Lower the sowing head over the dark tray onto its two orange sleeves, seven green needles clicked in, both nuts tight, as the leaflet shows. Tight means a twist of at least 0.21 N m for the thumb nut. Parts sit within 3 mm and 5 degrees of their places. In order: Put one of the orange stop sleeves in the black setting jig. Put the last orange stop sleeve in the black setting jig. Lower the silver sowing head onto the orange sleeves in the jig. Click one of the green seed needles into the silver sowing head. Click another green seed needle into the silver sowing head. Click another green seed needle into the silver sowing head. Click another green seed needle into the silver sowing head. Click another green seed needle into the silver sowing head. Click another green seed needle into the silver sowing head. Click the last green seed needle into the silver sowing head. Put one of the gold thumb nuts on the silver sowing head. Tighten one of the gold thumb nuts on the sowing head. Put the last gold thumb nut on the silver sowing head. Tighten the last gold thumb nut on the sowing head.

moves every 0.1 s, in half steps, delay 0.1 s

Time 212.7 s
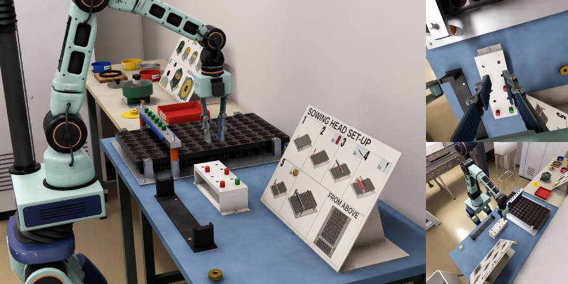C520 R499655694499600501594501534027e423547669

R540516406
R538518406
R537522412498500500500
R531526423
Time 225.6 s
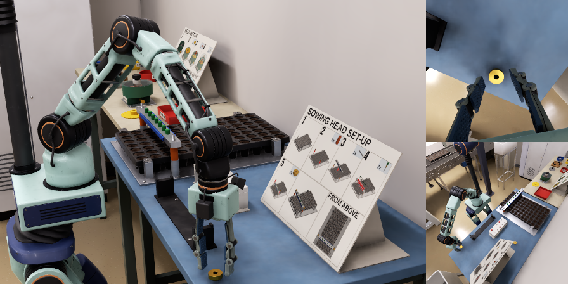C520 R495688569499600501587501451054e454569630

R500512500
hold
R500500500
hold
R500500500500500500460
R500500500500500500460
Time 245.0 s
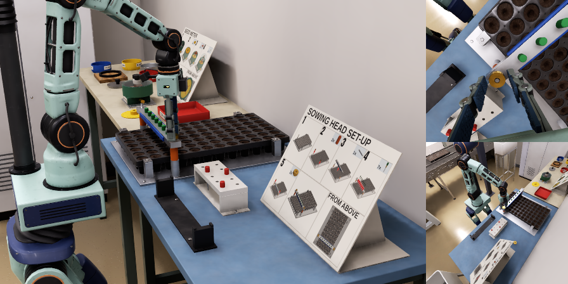C520 R466658718500600499497501600044e408544668

R500500500500462500500
hold
hold
hold
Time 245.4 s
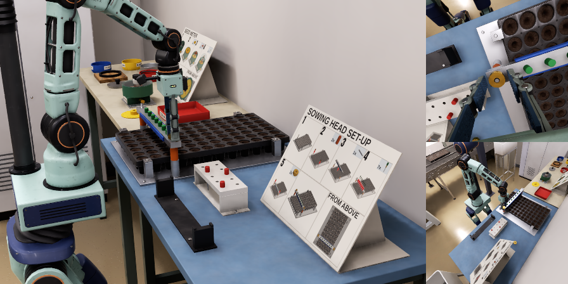C520 R466658718500600499473501596044e408544668

R500500500500500500460
R500500500500500500460
R500500500500500500460
R500500500500500500467
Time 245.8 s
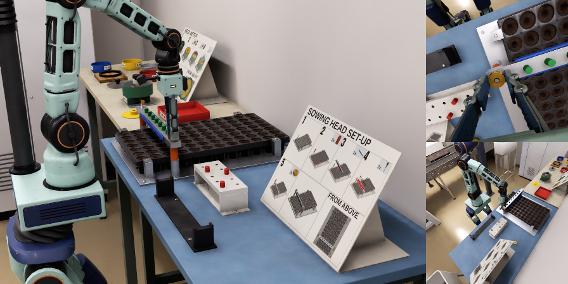C520 R466658718500600499473501596031e408544668

hold
hold
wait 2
R500500500502526500500
R500500500502556500500
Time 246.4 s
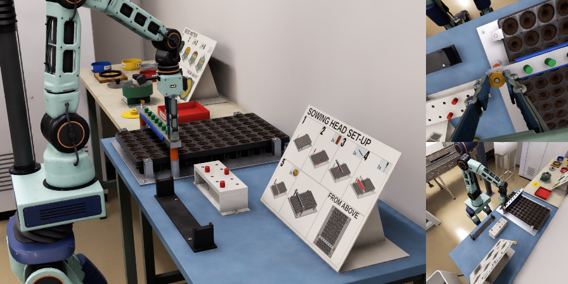C520 R466658718500600499476501597031e408544668

R500500500500580500500
R500500500500596500500
R500500500502602500500
R500500500502604500500
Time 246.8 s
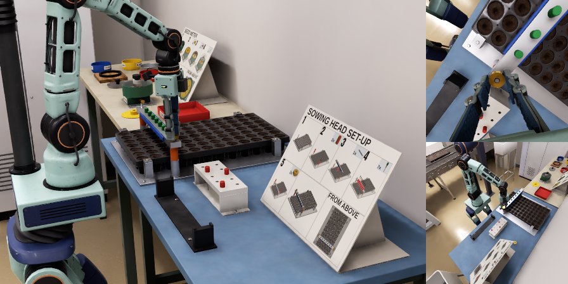C520 R466658718499600499539501592031e408544668

R500500500502604500500
R500500500500606500500
R500500500500604500500
R500500500502604500500
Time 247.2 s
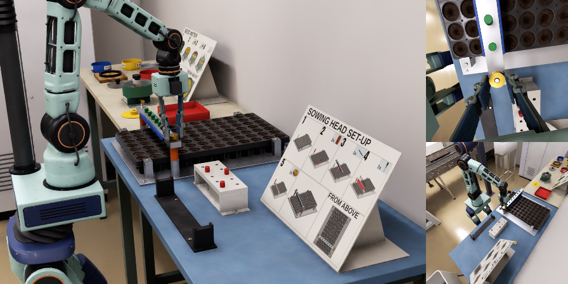C520 R466658718499600499596501526031e408544668

R498500500502604500500
R498500500500604500500
R498500500500604500500
R498500500502604500500
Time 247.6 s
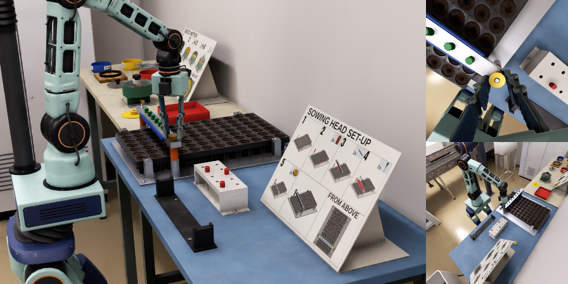C520 R466658718499600500586501449031e408544668

R498500500502606500500
R498500500502604500500
R498500500502604500500
R498500502502606502500
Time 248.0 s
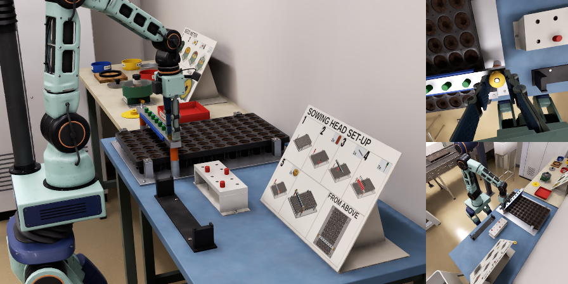C520 R466658718501600501524501403031e407544668

R498500502502606502500
R498500502502604500500
R498500502502604500500
R498500502502604500500
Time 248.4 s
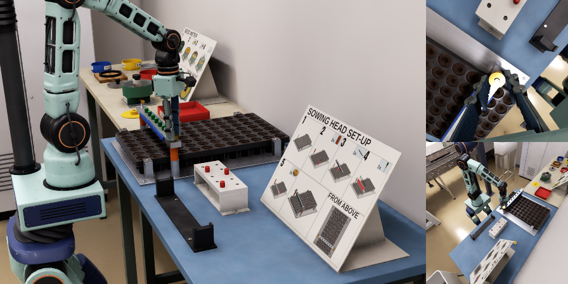C520 R466658718501600500446500416031e407544668

R500500502502604500500
R500500502502602500500
R500500502502586500500
R500500502502568498500
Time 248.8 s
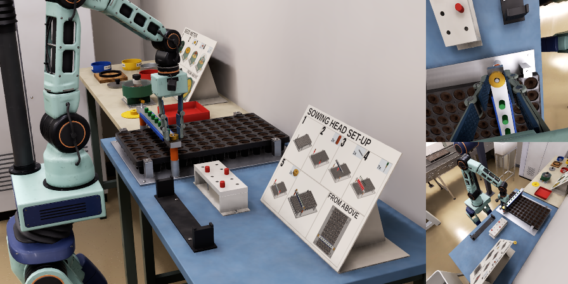C520 R466658717500600500403500474031e407544668

R500500502502538498500
hold
hold
R500500500500500500513
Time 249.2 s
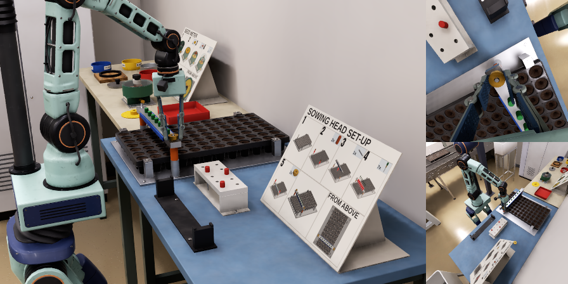C520 R466658718501600500400501491030e407544668

hold
hold
hold
R500500500500494500500
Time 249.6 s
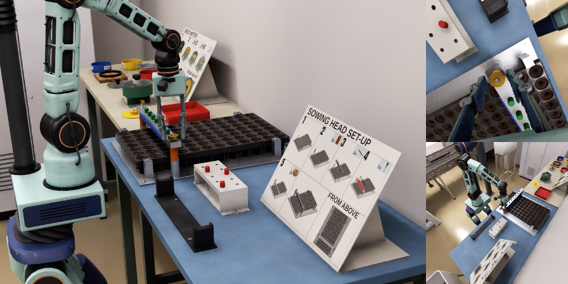C520 R466658718501600500400501491044e407544668

R500500500500472500500
R500500500500446500500
R500500500500422500500
R500500500498406500500
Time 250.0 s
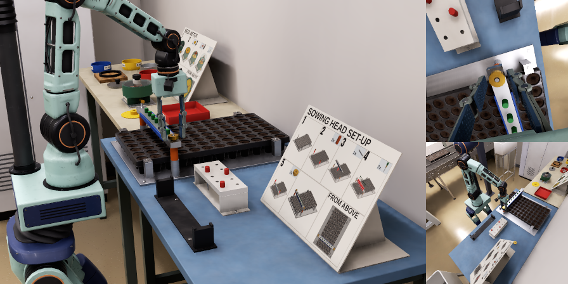C520 R466658718501600501411501455044e407544668

R498500500498396500500
R500500500498394500500
R500500500500396500500
R500500500500396500500
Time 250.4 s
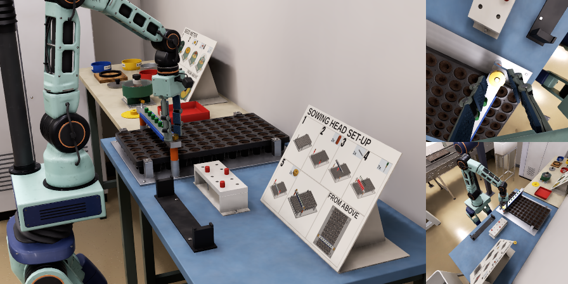C520 R466658718500600501471501404044e407544668

R500500500498396500500
R500500500498394500500
R500500500498394500500
R500500500500394500500
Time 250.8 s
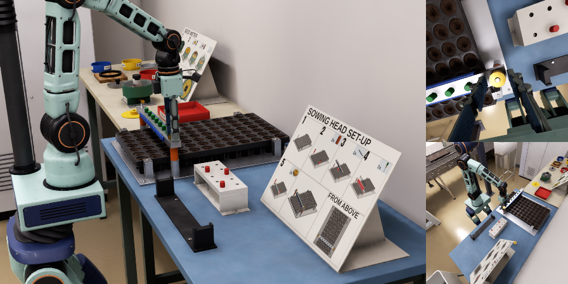C520 R466658718500600501548501412044e407544668

R500500500500396500500
R500500500498396500500
R500500500498396500500
R500500500498396500500
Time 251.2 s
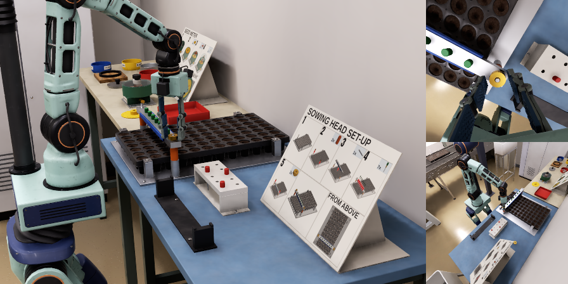C520 R466658718499600500597501474044e408544668

R500500500498396500500
R500500500500396500500
R500500500500396500500
R500500500498396500500
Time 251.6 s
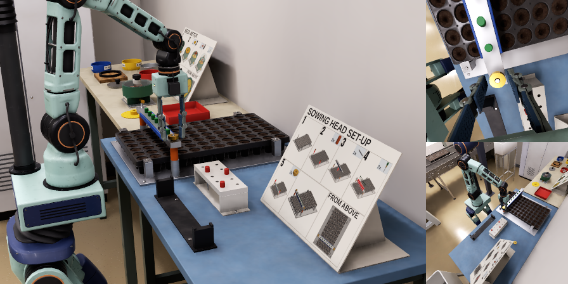C520 R466658718499600500586501551044e408544668

R500500500498396500500
R502500500500396500500
R500500498500394500500
R500500500500398500500
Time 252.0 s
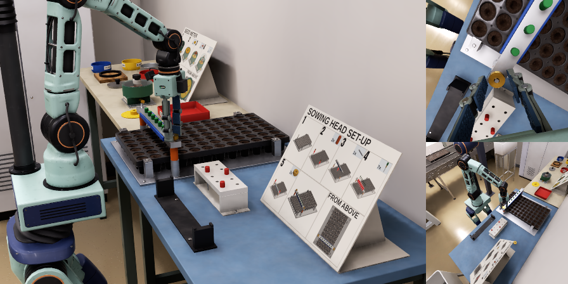C520 R466658718499600499532501595044e408544668

R500500500500414498500
R500500500498434498500
R500498500498462500500
R500500500500488500500
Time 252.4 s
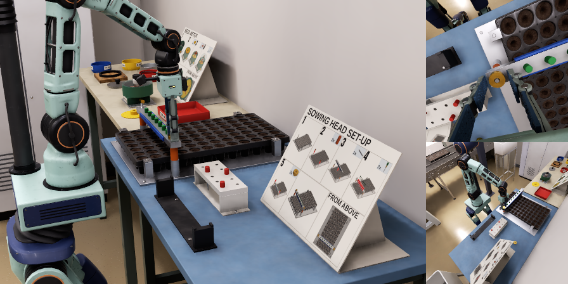C520 R466658718500600499473501596044e408544668

R500500500
hold
hold
hold
R500500500500500500460
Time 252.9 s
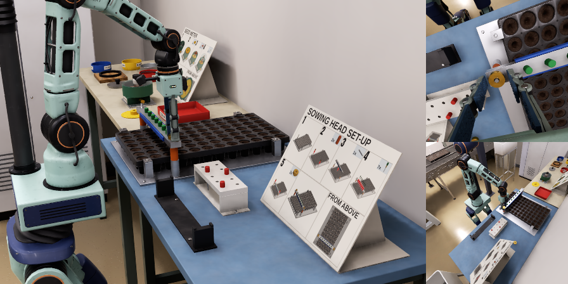C520 R466658718501600499472501596044e407544668

R500500500500500500460
R500500500500500500460
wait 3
R500500500500500500462
hold
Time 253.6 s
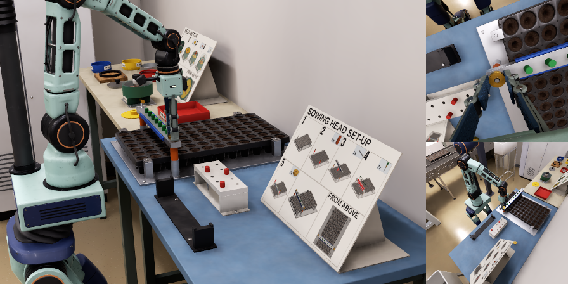C520 R466658718501600499472501596031e407544668

hold
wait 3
R500500500500526500500
R500500500500556500500
R500500500502582500500
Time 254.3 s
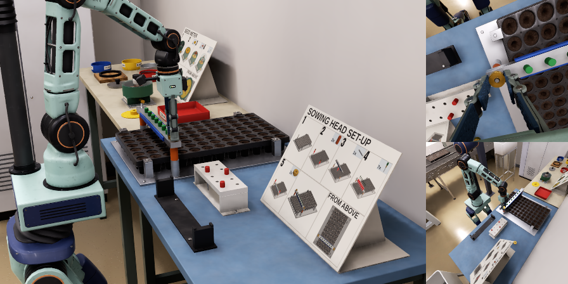C520 R466658718501600499485501599031e407544668

R500500500502598500500
R500500500502602500500
R500500500502602500500
R500500500502602500500
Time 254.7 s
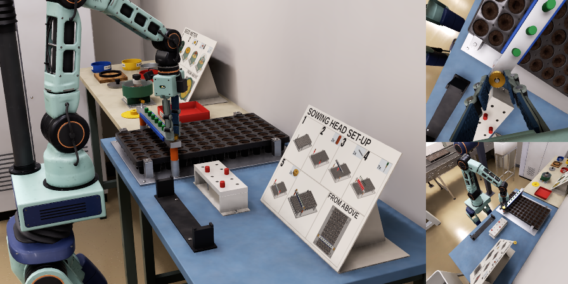C520 R466658718500600499555501583031e408544668

R500500500502606500500
R500500500502606500500
R500500500502604500500
R498500500502606500500
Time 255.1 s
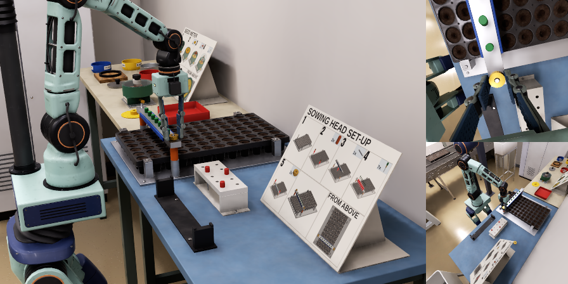C520 R466658718499600500598501519031e408544668

R498500500502604500500
R498500500500604500500
R498500500500606500500
R498500500500604500500
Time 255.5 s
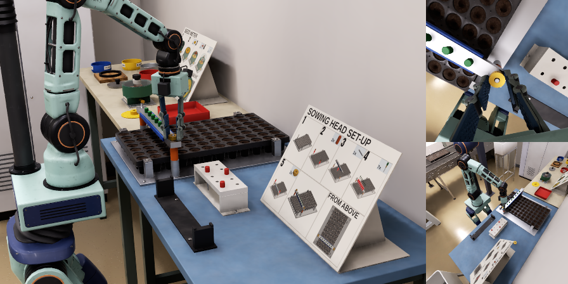C520 R466658718499600500582501442031e408544668

R498500500502604500500
R498500500502606500500
R498500502502604500500
R498500502502606502500
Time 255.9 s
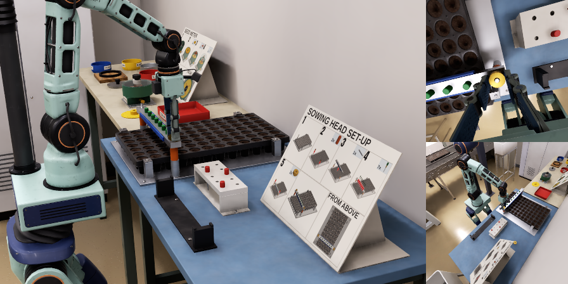C520 R466658718500600501526500403031e407544668

R498500502502604502500
R498500502502606500500
R498500502502604500500
R498500502504586500500
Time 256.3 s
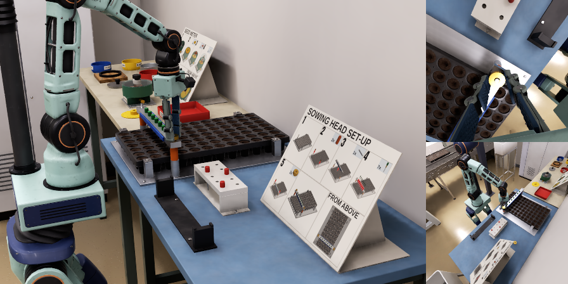C520 R466658718500600500440500420031e407544668

R498500502502568498500
R500500502502558498500
R500500502502550500500
R500500502502544500500
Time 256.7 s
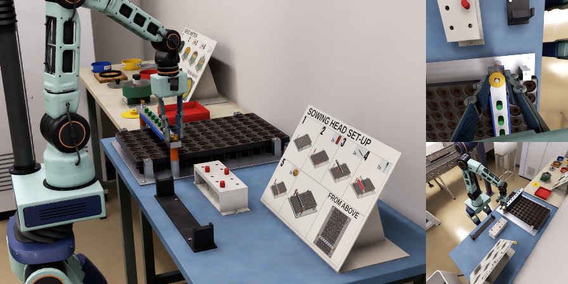C520 R466658717501600500409500460031e407544668

R500500502502536500500
R500500502500532500500
R500500500500526500500
R500500500500514498500
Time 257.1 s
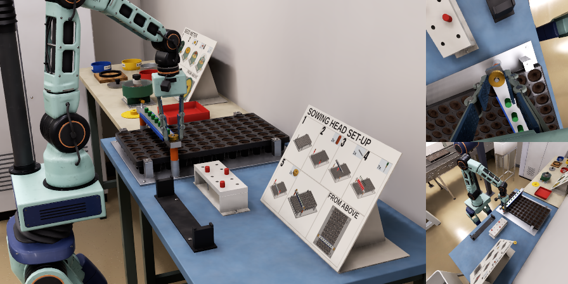C520 R466658718500600500401500483031e407544668

hold
R500500500500500500500
hold
R500500500500502500500
R500500500500510500500
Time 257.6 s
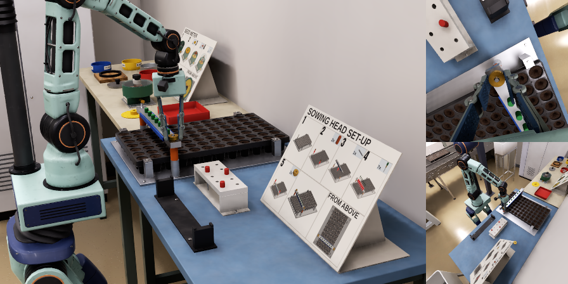C520 R466658718501600500401501490030e407544668

R500500500500518500500
R500500498500522500500
R500500498500524500500
R500500498500518500500
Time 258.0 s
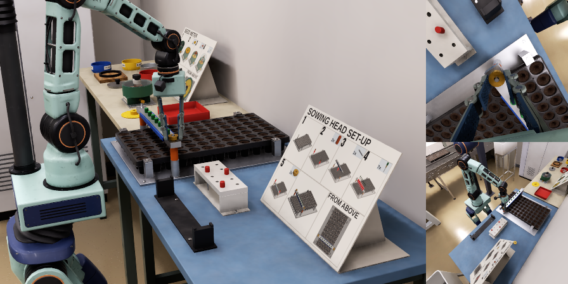C520 R466658718501600500400501503030e407544668

R500500498500512500500
R500500500500510500500
R500500500500510500500
R500500500500500500500
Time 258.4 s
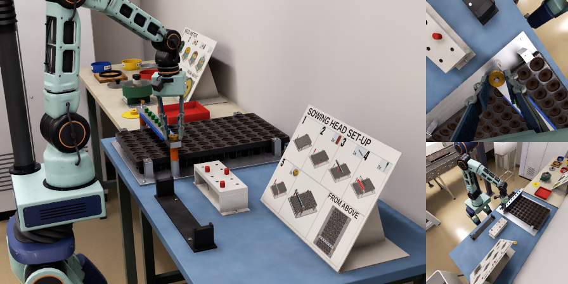C520 R466658718500600500401500512030e407544668

hold
hold
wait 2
R500500500500506500500
R500500500500512500500
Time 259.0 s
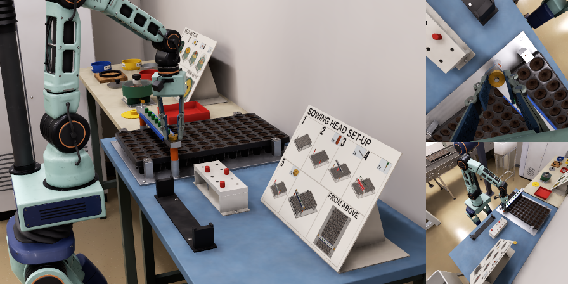C520 R466658718500600500401500511030e407544668

hold
hold
R500500500500504500519
hold
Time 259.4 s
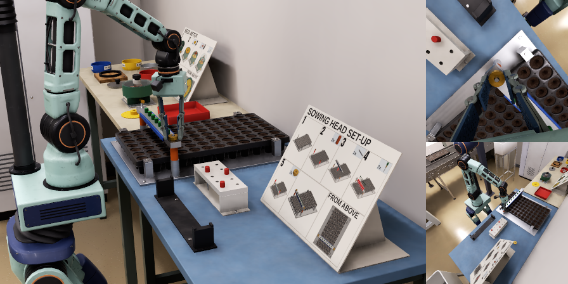C520 R466658718500600500401500516032e408544668

hold
hold
hold
hold
R500484500500500500504
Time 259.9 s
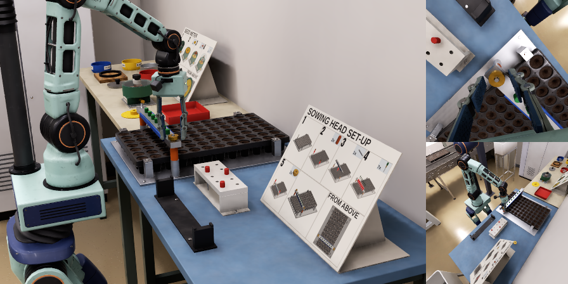C520 R466658718500600500401500517049e408544668

R502470498500498500500
R515462496498490500500
R533464494498482500500
R559480493496474500500
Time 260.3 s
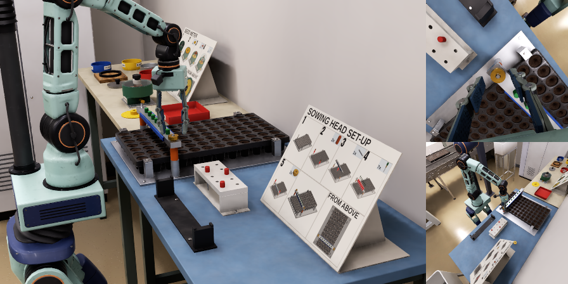C520 R467653717500600499401501513053e406544667

R582496488496466502500
R592510487496464502500
R590516487494462499500
R590520487494462497500
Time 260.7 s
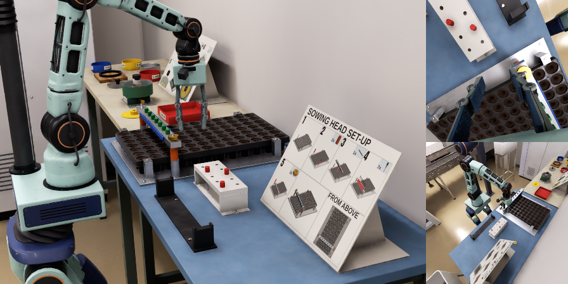C520 R484651715500600497401499490053e416546672

R588522489497464496500
R588522487497464496500
R589522485497462496500
R587524484496462498500
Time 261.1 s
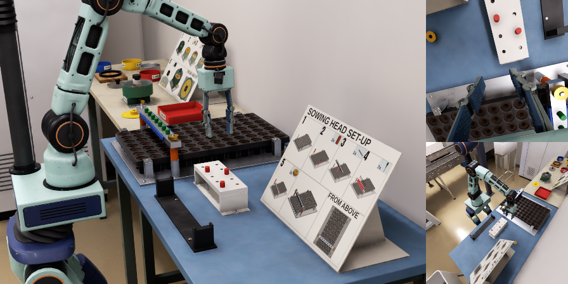C520 R504656712502600494408500461053e431551677

R589526481497462496500
R587528478497464496500
R586528474497462496500
R584530472497462496500
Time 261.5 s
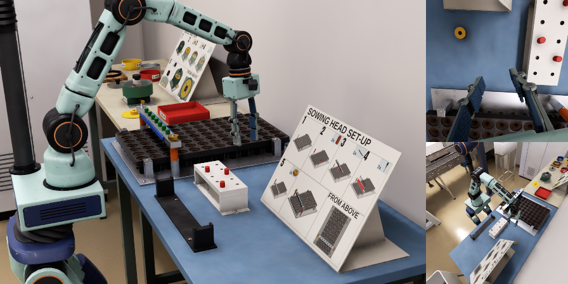C520 R525662707506600493425500434053e448560679

R580530469497464494500
R581534467497462494500
R576536469499464494500
R572540468499464494500
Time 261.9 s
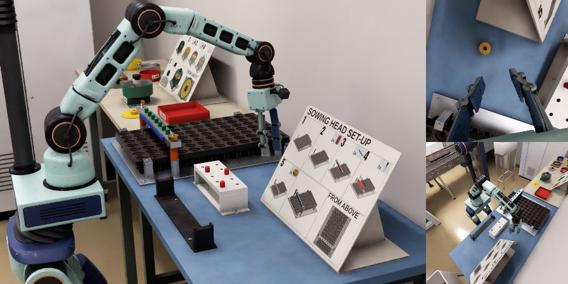C520 R541669701510599493444500417053e457566677

R564540473498468496500
R542536485498476496500
R521528492498486496500
R506512497
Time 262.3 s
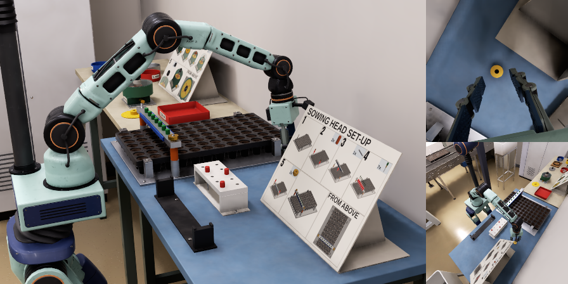C520 R554677696514599495465500406053e466575674

R502504500500498498500
R500500500
hold
R500500500
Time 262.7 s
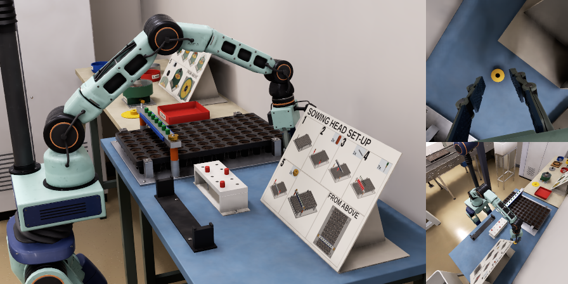C520 R555679695516599495468501405053e467575674

R500510500e505504495
R498520500e509508495
R498534500
R500542502
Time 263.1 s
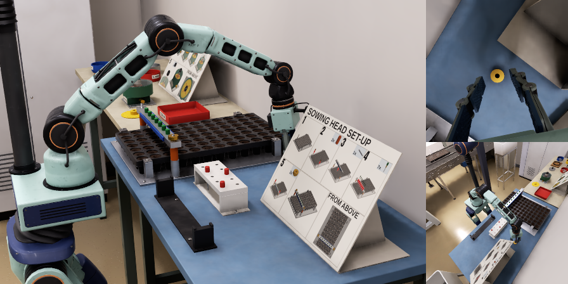C520 R555682695516599495468500405053e468577673

R500538502
R500526500
R500512500500500500500
hold
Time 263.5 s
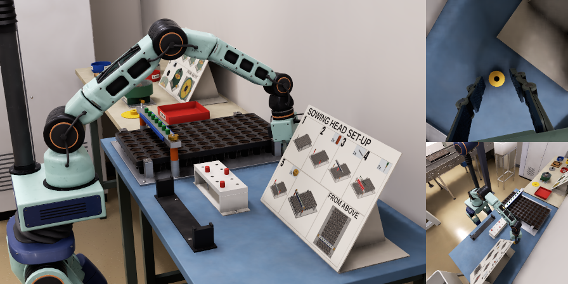C520 R555689695516599495467500405054e470579674

hold
hold
R500500500500500500460
R500500500500500500460
R500500500500500500460
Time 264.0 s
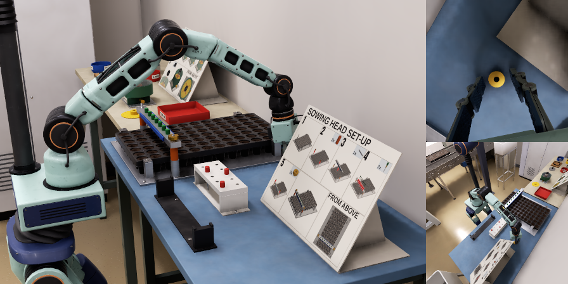C520 R555689695516599495467500405046e470579674

R500500500500500500460
R500500500500500500466
hold
hold
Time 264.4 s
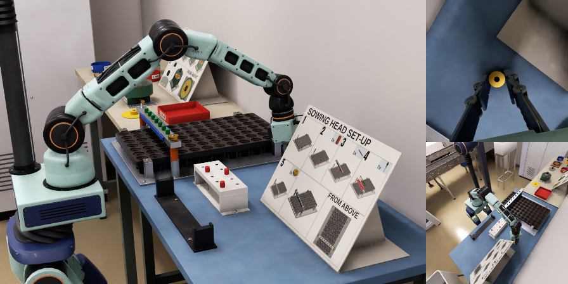C520 R555689695516599495467500405031e470579674

hold
R500484500
R496468503
R482452516
R466446532500498500500
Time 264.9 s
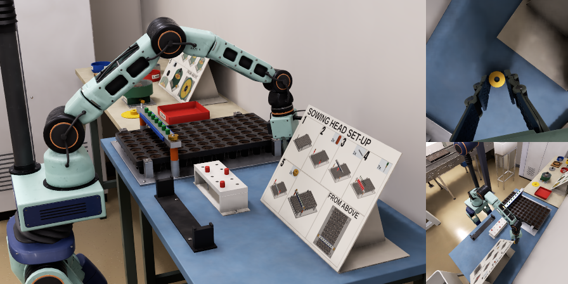C520 R553683697516599495467501405031e467576674

R446448550
R432456560498498502500
R425460569500496502500
R423464569500496502500
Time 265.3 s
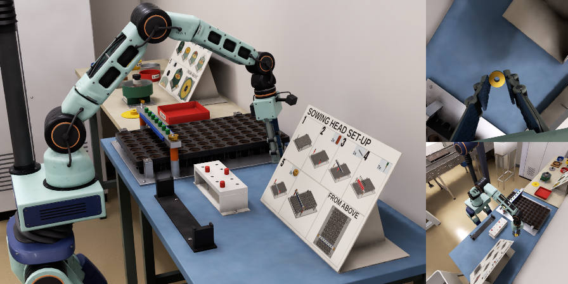C520 R542674708516599495469500405031e459568677

R421468571
R423470573500498502500
R423472573500496502500
R423474569500496500500
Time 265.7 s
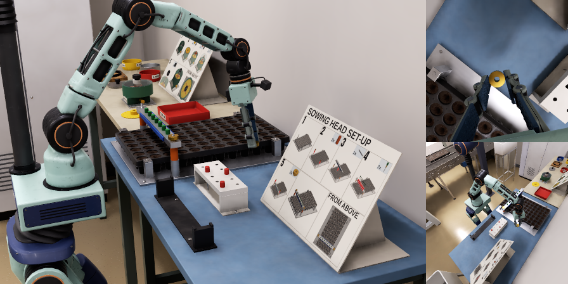C520 R522666725516599495472500404031e446559683

R423472569
R423470571500496502500e469484510
R423472571
R423474569500498502500
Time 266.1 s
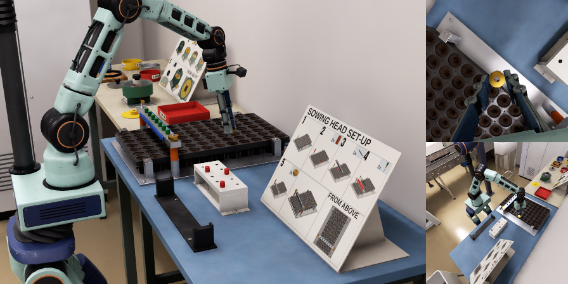C520 R505660741516599495474499403031e437556686

R423472571502496500500
R423472573
R421472571500496502500
R421472573
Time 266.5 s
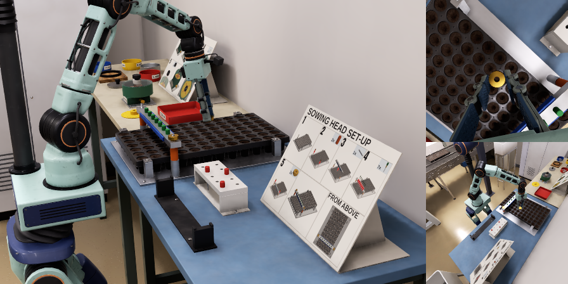C520 R488654757516599496477499403031e431554690

R423472571500498500500
R425472569500496500500
R423472571
R425474569500498500500
